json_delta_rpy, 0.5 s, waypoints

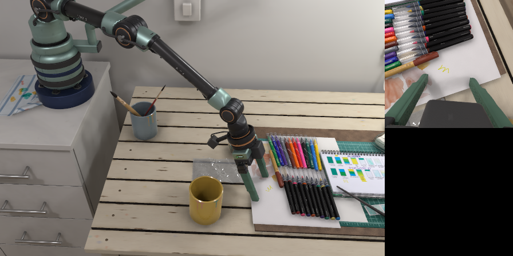R 297 600 773, 19 38 -91, 92 -39 3, 79. Camera 868 447 1462, -75 -3 -66, -5 100 0

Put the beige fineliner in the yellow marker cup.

{"arm": {"position": {"x": 32.4, "y": -5.7, "z": -4.4}, "rotation": {"roll": 3.2, "pitch": -1.8, "yaw": -2.6}, "grip": 1.00}}
